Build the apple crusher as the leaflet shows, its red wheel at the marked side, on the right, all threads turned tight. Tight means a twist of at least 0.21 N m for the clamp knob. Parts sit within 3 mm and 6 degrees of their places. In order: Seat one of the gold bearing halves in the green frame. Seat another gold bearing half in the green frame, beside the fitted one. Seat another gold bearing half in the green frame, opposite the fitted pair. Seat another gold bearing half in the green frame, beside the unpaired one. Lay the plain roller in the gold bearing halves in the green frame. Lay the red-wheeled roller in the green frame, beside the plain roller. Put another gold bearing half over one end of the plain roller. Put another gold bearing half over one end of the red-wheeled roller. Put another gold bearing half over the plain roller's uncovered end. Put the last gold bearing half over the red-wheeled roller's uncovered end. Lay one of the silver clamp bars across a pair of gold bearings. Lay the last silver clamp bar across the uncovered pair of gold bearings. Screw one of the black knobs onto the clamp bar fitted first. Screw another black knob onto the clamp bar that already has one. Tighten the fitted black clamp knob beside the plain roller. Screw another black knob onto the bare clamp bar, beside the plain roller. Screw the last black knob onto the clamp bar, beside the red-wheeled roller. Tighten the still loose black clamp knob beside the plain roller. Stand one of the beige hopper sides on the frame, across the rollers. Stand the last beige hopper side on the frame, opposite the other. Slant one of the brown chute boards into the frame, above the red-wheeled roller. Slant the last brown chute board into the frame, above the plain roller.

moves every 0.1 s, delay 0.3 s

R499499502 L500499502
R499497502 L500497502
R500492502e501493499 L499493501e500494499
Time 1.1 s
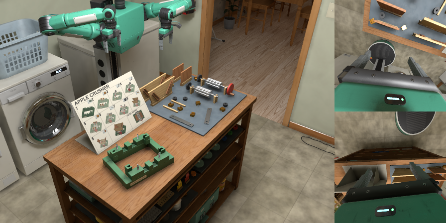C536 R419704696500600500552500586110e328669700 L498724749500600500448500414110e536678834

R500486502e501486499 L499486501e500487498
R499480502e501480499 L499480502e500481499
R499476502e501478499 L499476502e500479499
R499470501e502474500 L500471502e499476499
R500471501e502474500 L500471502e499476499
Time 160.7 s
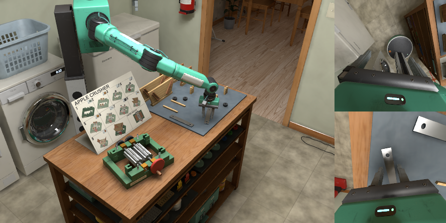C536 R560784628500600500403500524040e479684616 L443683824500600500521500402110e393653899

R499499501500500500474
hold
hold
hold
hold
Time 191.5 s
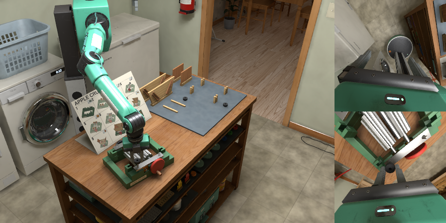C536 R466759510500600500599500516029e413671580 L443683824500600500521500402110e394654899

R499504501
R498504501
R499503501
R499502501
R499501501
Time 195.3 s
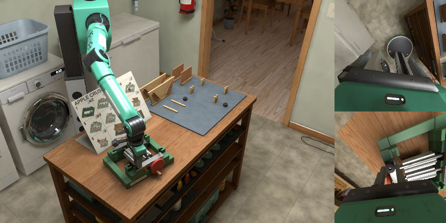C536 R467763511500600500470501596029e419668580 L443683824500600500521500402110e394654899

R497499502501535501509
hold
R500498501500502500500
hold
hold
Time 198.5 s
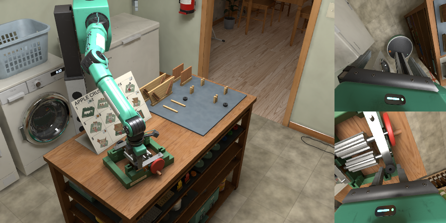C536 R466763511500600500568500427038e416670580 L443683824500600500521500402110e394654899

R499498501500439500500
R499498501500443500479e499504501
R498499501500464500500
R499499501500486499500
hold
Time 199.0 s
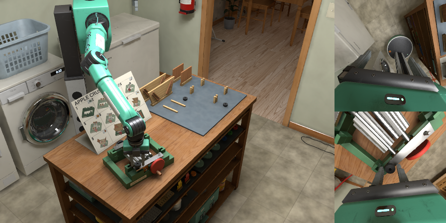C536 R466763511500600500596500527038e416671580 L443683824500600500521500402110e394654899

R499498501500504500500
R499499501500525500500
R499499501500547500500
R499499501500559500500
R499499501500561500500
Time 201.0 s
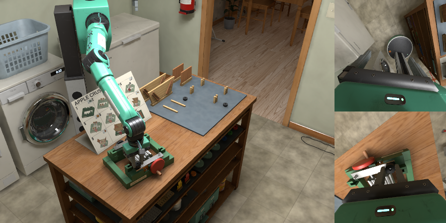C536 R466763510500600500405500469028e418669580 L443683824500600500521500402110e394655899

R498499501500561500500
R499499501501561501500e503501500
R499499501501562500500
R499499501500561500500
R499499501500561500500
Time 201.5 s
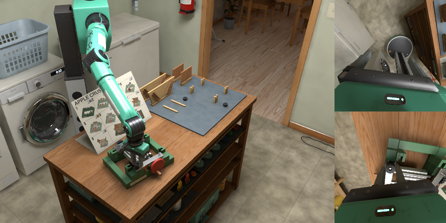C536 R466763510501600499429501570028e419668580 L443683824500600500521500402110e394654899

R499499501500561500500
R499499501500557500510
R499499501501537500500
hold
R498499501500502500500
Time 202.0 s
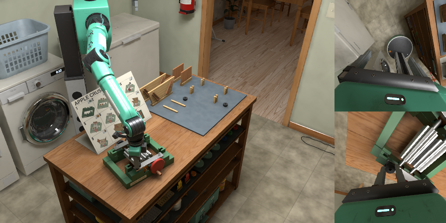C536 R466763511500600499531500595028e419668580 L443683824500600500521500402110e394654899

hold
hold
R499498501
hold
hold
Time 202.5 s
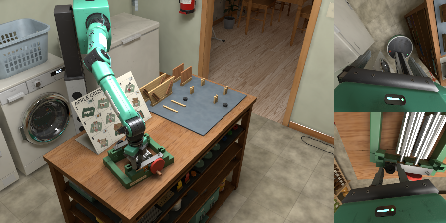C536 R466764511500600500551500586038e420668580 L443683824500600500521500402110e394654899

R499498500500475500500
R499498501500451500500
R499499501500440500500
R499499501500440499500
R499499501500439499500
R499498500499439500500
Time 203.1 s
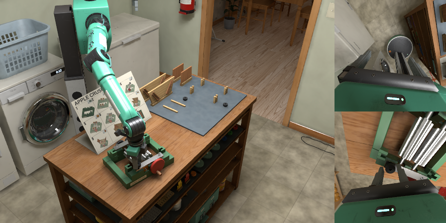C536 R466763511500600500508500600038e420668581 L443683824500600500521500402110e394654899

R499498500499439500500
R499498501500438500500e498503500 Le501500500
R499499501500439499500
R499499501500440499500
R498499500500439500500
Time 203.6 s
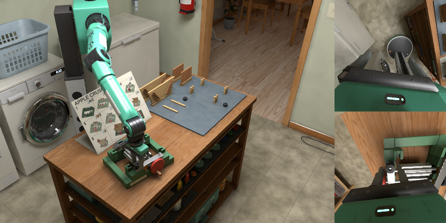C536 R466763510500600500415500552038e419668580 L443683824500600500521500402110e394654899

R499498501500438500500
R499498501500439500500
R498498501500440499500
R499499501500440499500e498502499
R499499501500439499500
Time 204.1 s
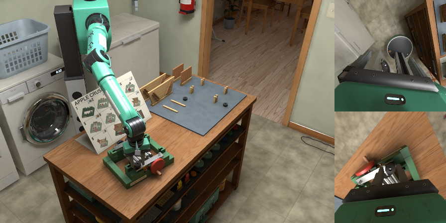C536 R466763511500600500415500447038e419668580 L443683824500600500521500402110e394654899

R499498501500439500500
R498498500500439500500
R499499501500440500500
R499499501500439499500
R499498501500439499500e497503499 Le501500501
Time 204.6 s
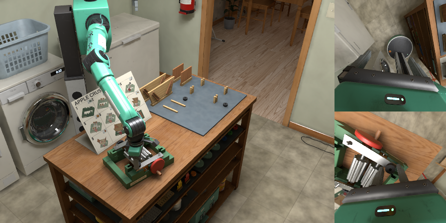C536 R466763510500600500509500400038e419669580 L443683824500600500521500402110e394655899

R498498501500440499500
R500498501500438500500
R498499500499438500500
R500499501500439500500
R499499501500443500479
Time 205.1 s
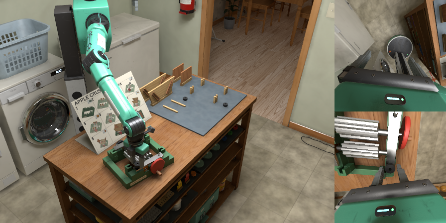C536 R466763511501600500593500462038e418670580 L443683824500600500521500402110e394654899

R499498501500463500500
hold
R499498501500498499500
R499498501500504499500
R499498501500524500500e500502501
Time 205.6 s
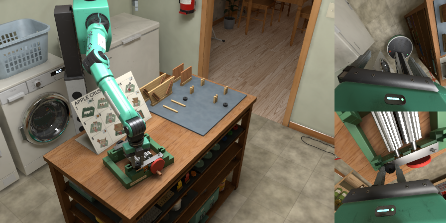C536 R466764510500600500588500547029e418670580 L443683824500600500521500402110e394655899

R499498501500547500500
R499498501500559500500
R499498501500561500500
R499498501500561500500
R499498501500561500500
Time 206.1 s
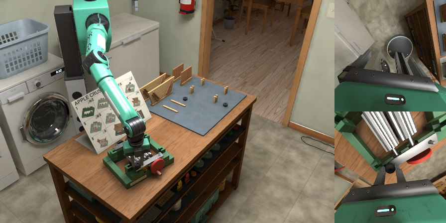C536 R466764510500600500600500504029e418670580 L443683824500600500521500402110e394655899

R499498501500561500500
R499498501500560500500e500502500 Le501499500
R499498501500560500500
R499498501500562500500
R499498501500562500500
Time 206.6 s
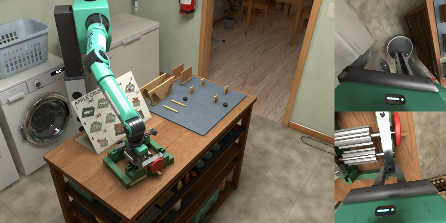C536 R466764510500600500549500413029e418669580 L443683824500600500521500402110e394655899

R499498501500561500500
R499498501500560500500
R499498500501561500500
R499498500501562500500
R499498500500562500500e501501500
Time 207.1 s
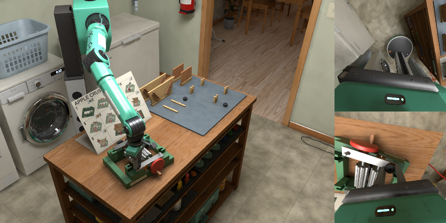C536 R466764511500600499445500417029e419668580 L443683824500600500521500402110e394655899

R499498500500561500500
R499498500500560500500
R499498500500560500500
R499498500500561501500
R499498500500561501500
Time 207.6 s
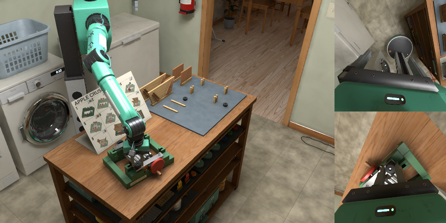C536 R466764511500600500401500512029e420668581 L443683824500600500521500402110e394655899

R499498500500561501500
R499499500500561500500e500501499
R498499500500561500500
R498499500500561500500
R499499501500557501510
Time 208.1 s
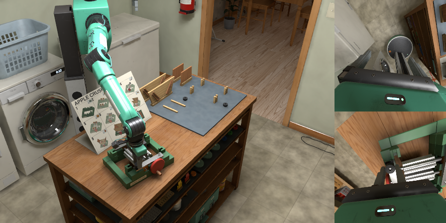C536 R466764511500600500465500594029e420668581 L443683824500600500521500402110e394655899

R499499501500536501509
R499499501500515500500
hold
R498498501
hold
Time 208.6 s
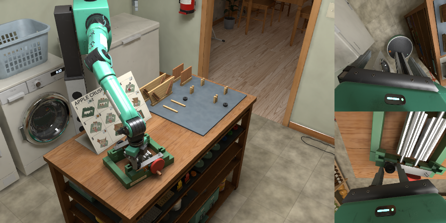C536 R466764510500600500550500587038e421668581 L443683824500600500521500402110e394655899

R499498501
hold
hold
R499499501500475500500
R499499501500451500500
R499498501500440500500
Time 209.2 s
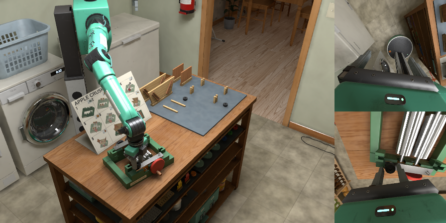C536 R466764510500600500551500586038e421668581 L443683824500600500521500402110e394655899

R499498501500439499500
R498498500500438499500
R498499500500439500500
R499499501500439500500
R500499501500439499500
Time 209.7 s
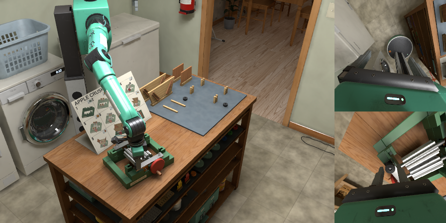C536 R466764510500600500455500589038e421668581 L443683824500600500521500402110e394655899

R499498501499439499500
R498498501499440500500e496502499 Le501500500
R498498501500439500500
R499499501500438499500
R499499500500439500500
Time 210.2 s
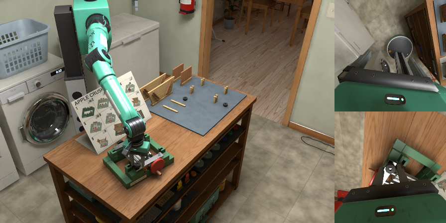C536 R466764510500600500400500500038e420668581 L443683824500600500521500402110e394655899

R499499500500440500500
R499499501500440500500
R498498501500439499500
R498498501500439499500
R499498501500439499500
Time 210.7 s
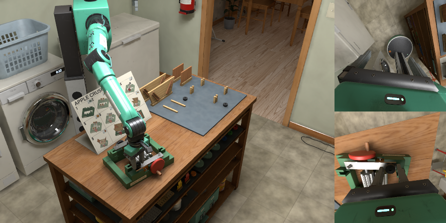C536 R467764510500600500455500411038e420668581 L443683824500600500521500402110e394655899

R499499501500439500500e498503499
R499499501500440500500
R499498501500439500500
R499498500500439499500
R499498501500439499500
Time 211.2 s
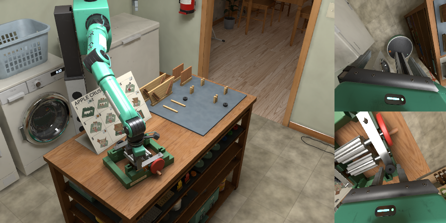C536 R466764511500600500559500419038e419669580 L443683824500600500521500402110e394655898

R499499501500439500500
R498499501500439500500
R499499501500443500479
R499498501500464500500
R499498501
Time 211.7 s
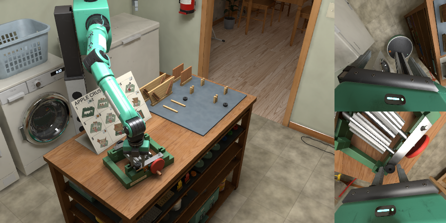C536 R466764510500600500599500517038e419669580 L443683824500600500521500402110e394655898

R499498501500498500500
R499498501500504500500
R499498501500524500500e498502500 Le501500501
R499498501500547500500
R499498501500558500500
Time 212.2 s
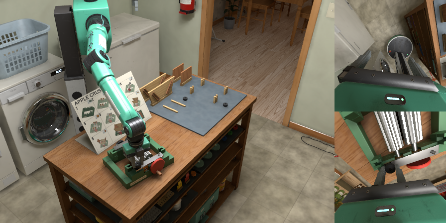C536 R466764510500600500589500546029e419669580 L443683824500600500521500402110e394655898

R499498501500561500500
R499498501500561500500
R499498501500561500500
R499498501500561500500
R499498501500562501500
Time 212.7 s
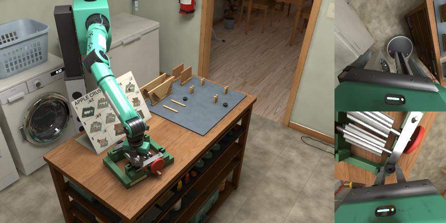C536 R466764510501600500587500451029e419669580 L443683824500600500521500402110e394655899

R499498501500561501500
R499498501500561500500e501502499
R499498501500560500500
R499498501500561500500
R499498500500561500500
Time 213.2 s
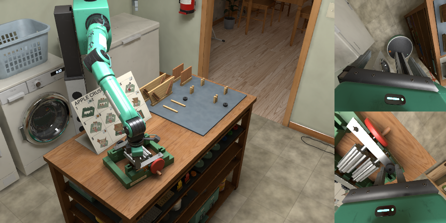C536 R466764511500600500496500400029e420668580 L443683824500600500521500402110e394655899

R499498500500561500500
R499498500500561500500
R499498500499562500500
R499498500499560500500
R499499500500560500500
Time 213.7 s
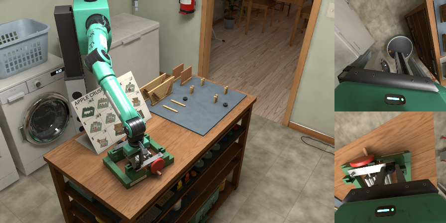C536 R466764511500600500409500458029e421668581 L443683824500600500522500402110e394656899

R499499500500561500500e500502499
R499499500500562500500
R499499500500562500500
R499499500500561500500
R499499500500561501500
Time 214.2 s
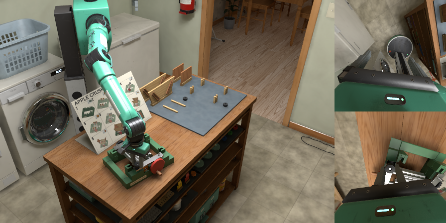C536 R466764511500600500422500562029e420668581 L443683824500600500521500402110e394656898

R499499500500561501500
R498499501500560500500
R498499501500556500510
R498499501500536500509
R499498501500514500500
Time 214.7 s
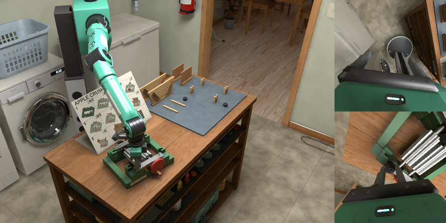C536 R467764510500600500520500598029e421667581 L443683824500600500521500402110e395656898

R499498501
hold
hold
R499489502
R500480504500499500500
R502478511500495500500
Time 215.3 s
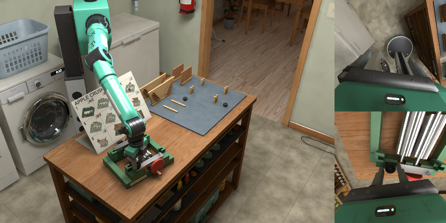C536 R466764510500600500550500586038e421667581 L443683824500600500521500402110e394656898

R506484521500491500500
R511492534500486499500
R515499544500482499500
R518502553500478500500
R519502558500476500500
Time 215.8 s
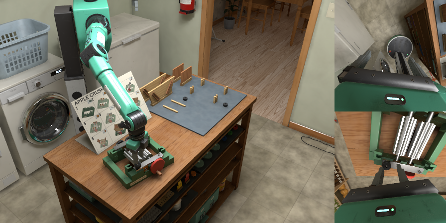C536 R469757516500600499542501591038e414658580 L443683824500600500521500402110e394656899

R520503561500475500500e493494500
R520503560501475500506
R521503560501475500500
R520503560500475500500
R521503561500475500500
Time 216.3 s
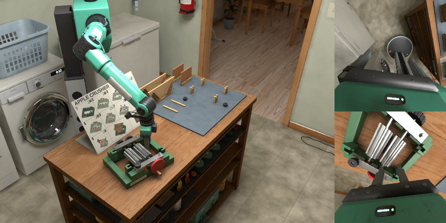C536 R479758545500600499502501600038e409652581 L443683824500600500521500402110e395656898

R521503561501474500500
R520503560501475500500
R520503560500475500500
R520503561500475500500
R520503560501475499500
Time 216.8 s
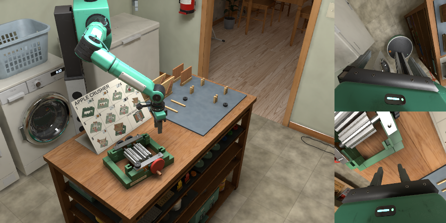C536 R491761576500600499457501590044e414655581 L443683824500600500521500402110e395656898

R520503560501475499500
R520504560500475500500
R520504559500475500500
R521503560500474500500
R521502560500475500500
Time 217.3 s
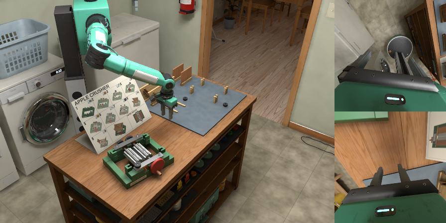C536 R502763607501600499422501562044e425666582 L443683824500600500521500402110e395656898

R521503560500475500500e538533516
R520504559500475500500e538532519
R521502560500475499500
R519504560500475500500
R520503559500475500500
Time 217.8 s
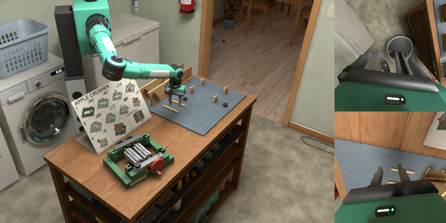C536 R514765638500600499402500520044e443684589 L443683824500600500521500402110e394656898

R519503555500477499500
R517504550500479499500
R513508538500484500500
R509513528500488500500
R504516515
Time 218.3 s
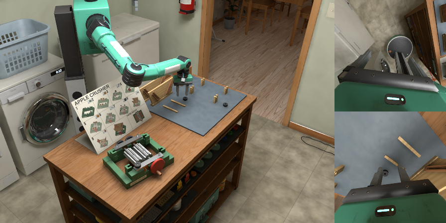C536 R525767668501600499403501477044e462699604 L443683824500600500521500402110e394656898

R501516506501497499500
R499510501
R499503499500500500500
hold
hold
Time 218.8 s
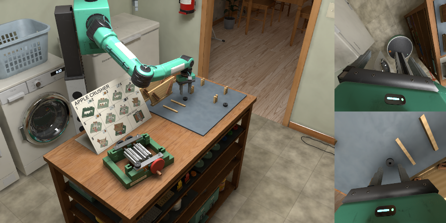C536 R529775679501600499408500462044e467704610 L443683824500600500521500402110e394656898

hold
R499499500
R499499499
hold
R499500499
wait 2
